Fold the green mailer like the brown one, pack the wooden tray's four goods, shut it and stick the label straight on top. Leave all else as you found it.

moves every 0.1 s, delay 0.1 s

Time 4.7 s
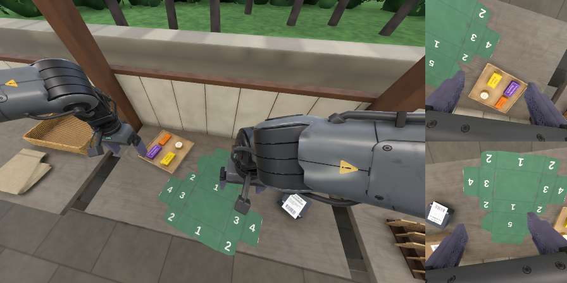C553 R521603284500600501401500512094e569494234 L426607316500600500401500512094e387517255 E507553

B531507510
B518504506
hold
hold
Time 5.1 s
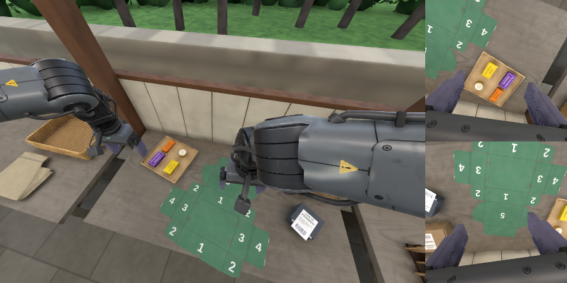C553 R521603284500600501401500512094e569494234 L426607316500600500401500512094e387517255 E507553

hold
hold
hold
hold
E495511
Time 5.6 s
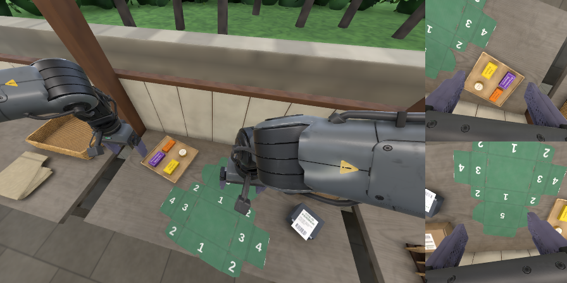C553 R521603284500600501401500512094e569494234 L426607316500600500401500512094e387517255 E507553

E485534
E475556
E472561
E479545
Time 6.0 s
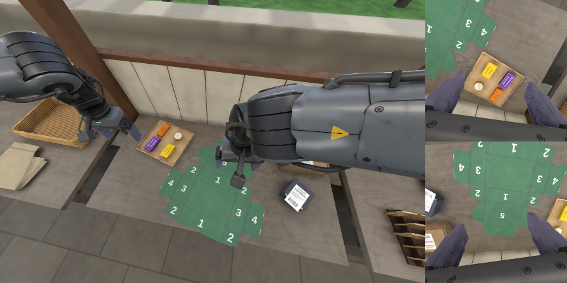C562 R517600288500600501400500505094e569491241 L420604314500600500400500505094e386514250 E503562

hold
hold
hold
hold
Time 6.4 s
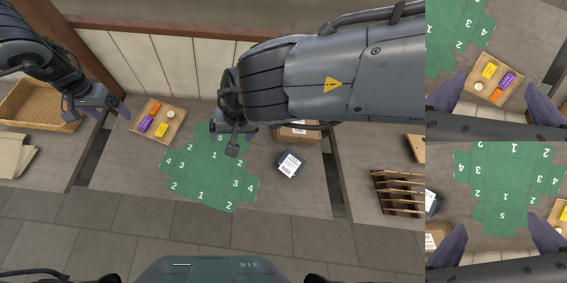C569 R514598292500600501400500499094e568489248 L415602312500600500400500499094e385512246 E500569

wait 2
R503513492500513499460e510510514 L486507479502513498460
R506527485500526499460 L472513459504527495460
R506532482500531499460 L468518451505531494460
R506528484500529499500e511519524 L473517455505529495460
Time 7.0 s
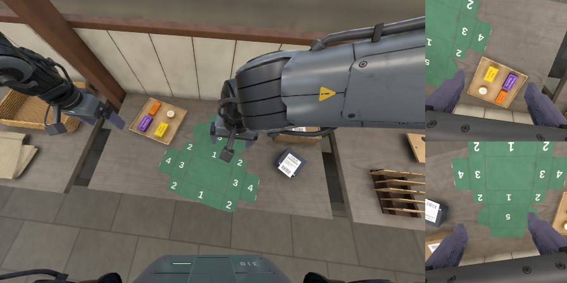C569 R515604288500600500402500519094e571492253 L409604303504600502402503519091e375516236 E500569

R505521488500521499460e510517520 L482514467504521497460
R503512493500512499460e504509510 L490509482503512499460
R502507496500508499460 L493506489502508500460
R502507496500507500460 L493505489502507500460
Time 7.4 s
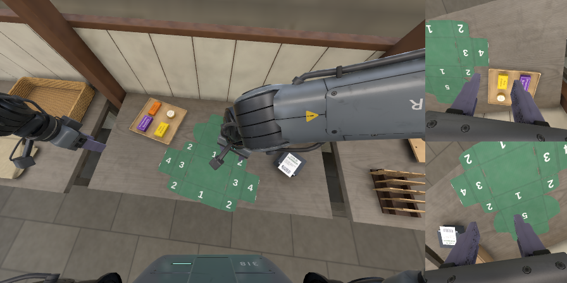C569 R517613283502600500412501548055e574499260 L401610289511599507413506549049e361531218 E500569

R502507496500507500460 L493505489502507499472
R502507496500507500460 L494506489502507499500
R501508496500508499471 L494506489502507499500e492529488
R502508496500508499500 L494506489502507499500e495521487
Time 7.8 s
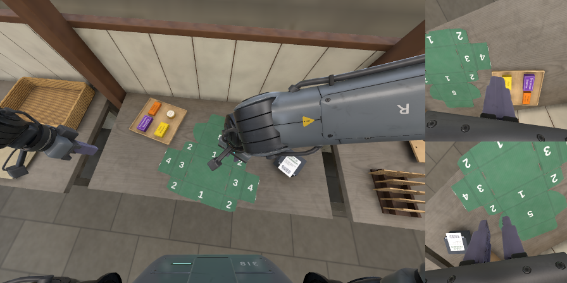C569 R518616282502600500418502558022e575500262 L399612284513599509419505558000e357542212 E500569

R501507496501507500500 L494506489502507500500e498508485
R502507496501507500500 L495507490502507500500e500498484
R502507496500507500500 L496507490503507500500e503486481
R501507496500507499500 L496507490503507499500e505477478
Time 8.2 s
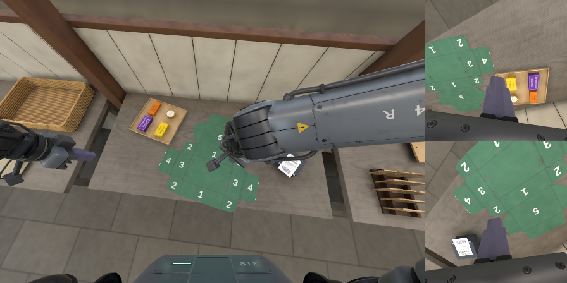C569 R519620280503600500427502568000e574502264 L396616279515598511427504568000e356547205 E500569

R501507495500507499500 L495507490503506499500e507475479
R501507496500507500500 L495507490503506499500e508477481
R502507496500507500500 L496507490503507499500e508479483
R502507496500507500500 L496507491503507499500e508480485
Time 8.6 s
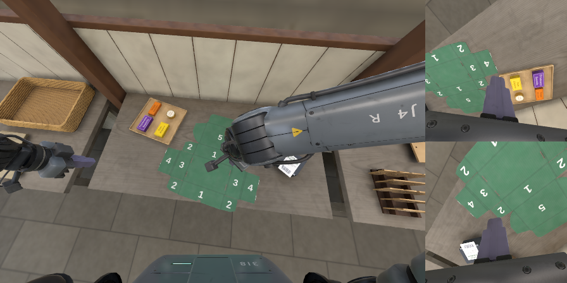C569 R519623278503600500435502576000e574504266 L394619275518597514434501576000e358537196 E500569

R502510495500510500500 L496511488505509500500e510478481
R504518490501518499500 L495524479510516500500e514477473
R506526484501526498500 L495536472515523500500
R507530482501530498500 L500545472518525502500
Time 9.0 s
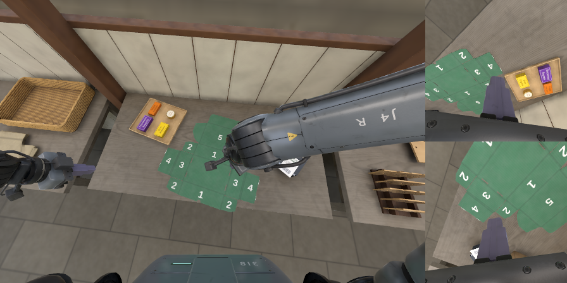C569 R521628275504600500450502586000e573507269 L392626268521596519448494585000e363528188 E500569

R508531483502531498500 L508550477520524504500
R508531483502531498500e490522516 L516554484520523507500
R507530483502531499500e489523515 L522557491519522510500
R507530483502530499500e492528517 L528556499516522512500
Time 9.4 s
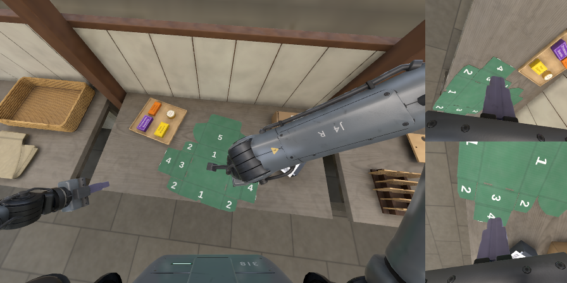C569 R523640268506600499488501599000e569517277 L394644259526590535479470593000e363530182 E500569

R507530483502530498500e499540520 L532554504513522515500
R506530483502531498500e506550520 L534551508510523517500
R506530483503531499500e505549516 L534546509507524519500
R507531483503531499500e503549512 L531540510504525520500
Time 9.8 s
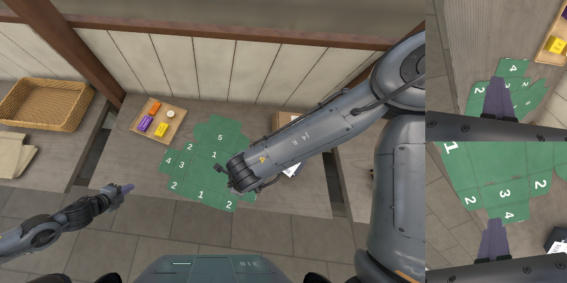C569 R526654260508600499534498594000e568534285 L407668259523586546518449584000e355553196 E500569

R507531483502531498500e502549509 L528535510501526520500
R507530483503531498500e500547506 L524529510499526519500
R507530483503530498500 L521524508497526518500
R507530482503530498500e504547500 L517521506495526518500
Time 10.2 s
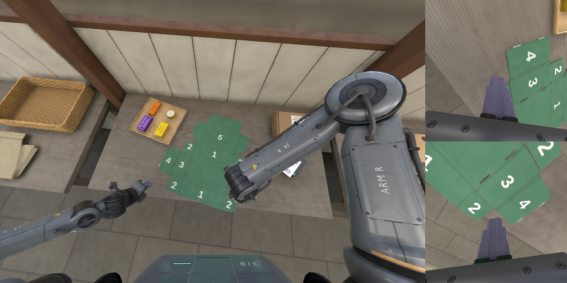C569 R530669252510600499577493563000e569555289 L421686264513590542566460563000e355575210 E500569

R506530483503531498500e511553496 L515518506493525518500
R506531483504531498500e510550494 L514516504491525517500
R507531483504530498500 L512514503490526515500
R507530483504530498500 L508511502488526514500
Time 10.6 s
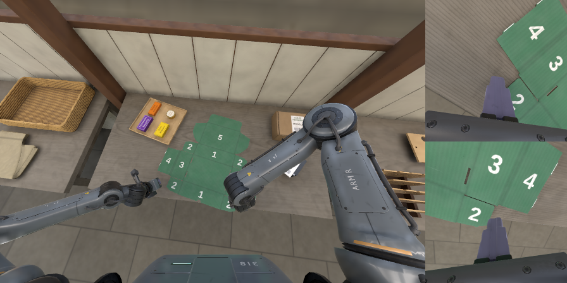C569 R532681245512599498596489526000e572577288 L427695266504595532591483538000e361589224 E500569

R507530483504531498500 L506509501487526513500
R507530483504531498500 L505507501486526513500e528517541
R505527484504527499500e515537483 L504506499486523511500e529511541
R504515491502516499500e516526486 L502503500492513507500e518505526
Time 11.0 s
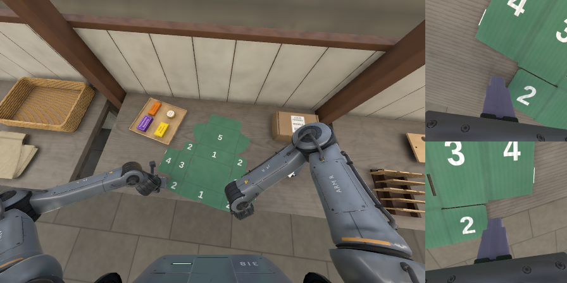C569 R536696237514599498595486474000e573592283 L431700267492599512599509493000e371598240 E500569

hold
R499500501
hold
hold
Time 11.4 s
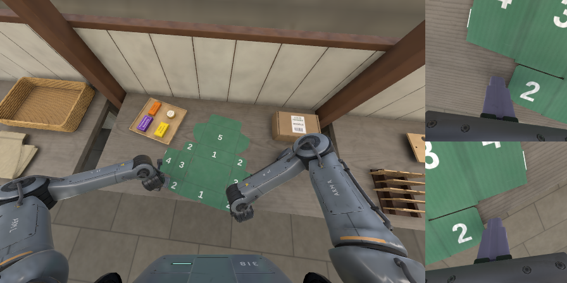C569 R537700234514599497591486460000e577599280 L432700267487599507597514481000e376599247 E500569

hold
L500501499
L501501499
hold
hold
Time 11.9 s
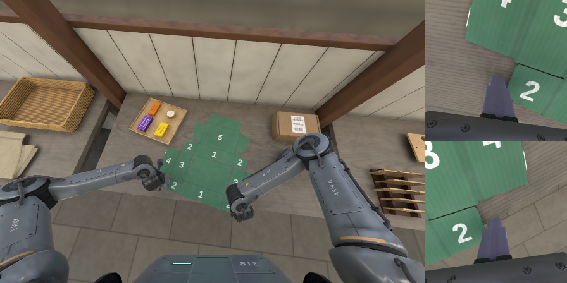C569 R537700234514599497591486460000e577599280 L432700267487599506597514481000e376599247 E500569

R499502500 L500502500
R498512500 L501511500
R497520500e505515491 L502519500
R494514501e505515491 L506515498500501500500
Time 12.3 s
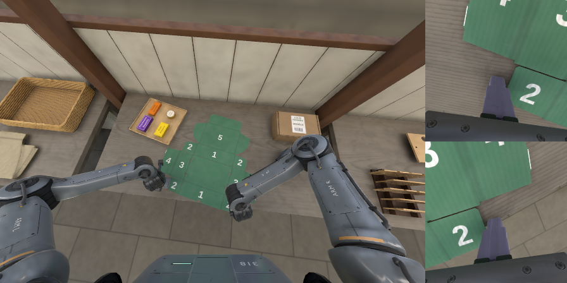C569 R537702234514599497591486460000e577600279 L432703267487599506597514481000e376600247 E500569

R491504503499501501500e503509494 L510505497499501500500
R493499503493501502500 L511500496492500502500
R494496502486500504500 L510497496486500505500e527505529
R497492503482499504500 L507493500484500507500e532496537
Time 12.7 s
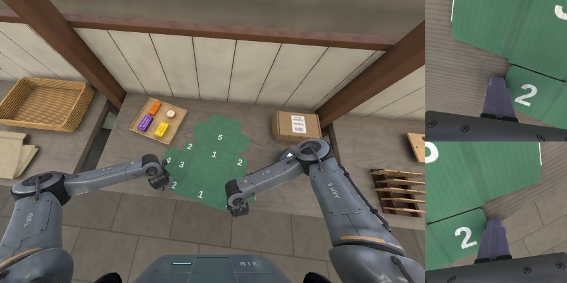C569 R535705235514598489591483461000e580603277 L434705266483598499596517479000e381603250 E500569

R495491503482500505500 L505492499483500507500e533490537
R493492503484499508500 L505492498482501504500e529489531
R492492503486498511500 L507492498482502500500e522489523
R491490505491496513500 L509490499485505495500e512487516
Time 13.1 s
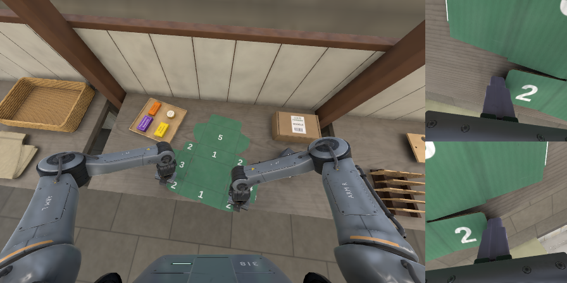C569 R535703235509594467592479468000e588599277 L435703266474594478594520474000e394600265 E500569

R490489506497494514500 L511489500490507491500e503484511
R487487506504495513500 L513487498495506488500e491481504
R484484506509497512500 L516484496500503485500e479479495
R479483507514502510500 L520483493505498484500e471483486
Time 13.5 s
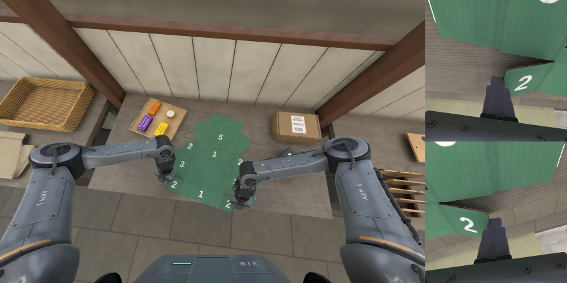C569 R532697236495593463597495477000e596595275 L438697266482593467593505463000e395593270 E500569

R476485507516505508500 L523486492509495485500e470489481
R476491507514506505500 L523492491509495487500
R482497504510505502500 L518497492507495491500
R484498504509504502500 L515498495506495493500e488505486
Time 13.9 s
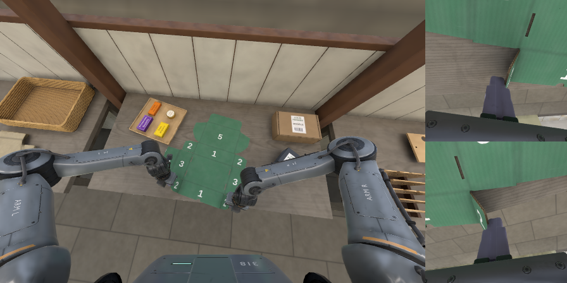C569 R523692239485597483595509471000e598594275 L446692263502597478594490468000e384588263 E500569

R484499504509503501500 L516499495507496494500e490507486
R480504506511502499500 L520503493510498495500e495509490
R476508508513501497500 L524508492512500495500
R477511507508500497500 L523512492508500497500
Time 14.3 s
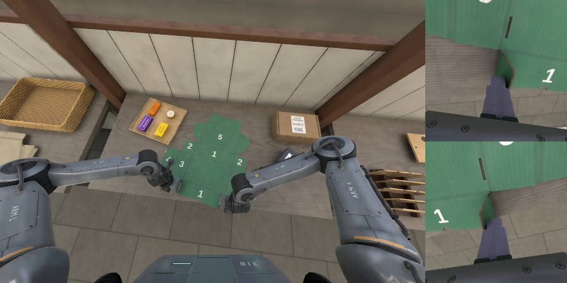C569 R516692241484599497594514469000e589597277 L453692261511599489595487471000e380591258 E500569

R480514506 L520514493
R486518506501500500500 L515518496
R490520503 L510520497
R496519501 L504519498
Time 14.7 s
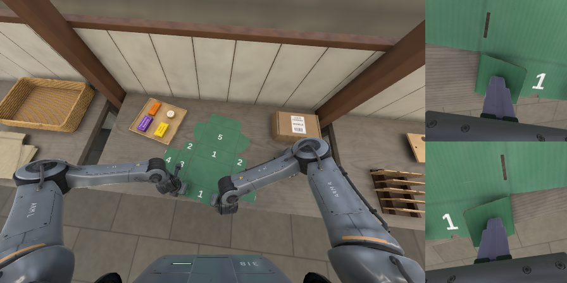C569 R507699244487599504594514470000e577603278 L462700258513599496595486470000e385598259 E500569

R501512499 L499512500
R511490496 L489490503
R523469494e519481506 L478469508
R535470496499500499500 L468470518
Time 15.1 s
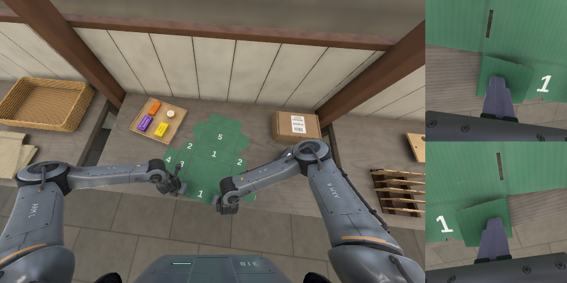C569 R508701243487599504594514470000e578604277 L461701258513599496595486470000e385599258 E500569

R544483501499499498500 L466482526500501502500
R541496518498498496500 L479495538501502504500
R534504537498498494500 L494504549502502506500e519495524
R530507546498498494500 L501507555502503507500
